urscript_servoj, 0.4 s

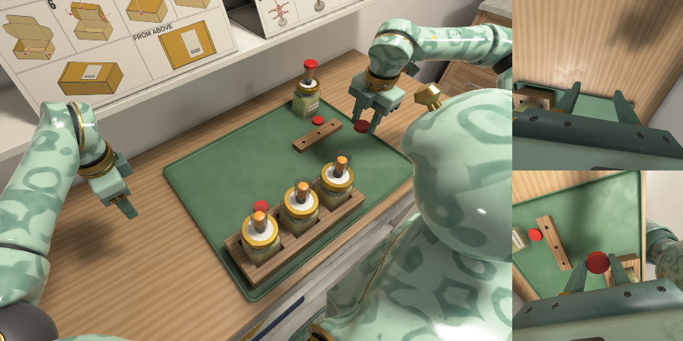R joints 127 61 -96 123 -111 119 -67, 403 -256 173, 1 0 -100, -100 0 -1, 40. L joints 132 47 -114 84 -106 112 -94, 551 319 180, 0 1 -100, 100 -1 0, 60. Torso joints 264. Base. Camera 135 260 662, 51 -34 -79, -59 -80 -4
servoj([2.2130, 1.0568, -1.6770, 2.1547, -1.9350, 2.0765, -1.1661]) # right
rq_move(163) # right
servoj([2.2964, 0.8116, -1.9971, 1.4602, -1.8563, 1.9494, -1.6384]) # left
rq_move(116) # left
set_torso([0.264])
set_base([0.000, 0.000, 0.0000])

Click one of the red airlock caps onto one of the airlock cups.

servoj([2.2638, 0.8347, -1.5144, 2.1581, -1.7842, 2.1374, -0.9318]) # right
rq_move(186) # right
